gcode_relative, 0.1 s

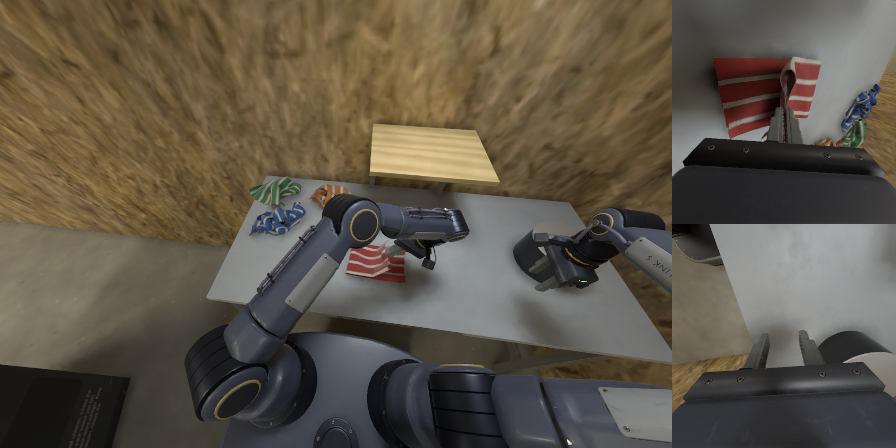R 372 -489 172, 0 0 -100, 100 -8 0, 42. L 453 -116 81, 5 55 -83, 6 83 56, 3. Base. Head 8 52. Camera 47 8 730, 61 9 -79, 14 -99 0

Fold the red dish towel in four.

T2 G91 G1 X-0.6 Y-6.5 Z-5.3 A1.2 B-0.5 C0.1 S5.8
